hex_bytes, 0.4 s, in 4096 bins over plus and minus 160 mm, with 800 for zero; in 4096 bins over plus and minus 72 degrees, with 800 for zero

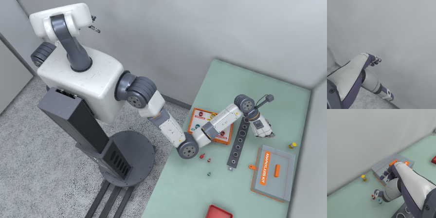R 496 1019 404, 65 75 14, 19 1 -98, 21, tips 15 22 124, 15 71 125, 6 44 74, -10 40 66, -21 39 60. L -419 937 1048, 69 67 27, 36 0 -93, 96, tips 15 12 123, 21 -106 124, 4 -106 125, -13 -107 122, -28 -104 102. Base. Camera 1171, -2 89 46, 100 2 0

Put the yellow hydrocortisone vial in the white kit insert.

B219A4A556E47E3940C7B800800800800800800800800800800800800800800800800800800800800800000800800800800800800800800800800800800800800800800800800
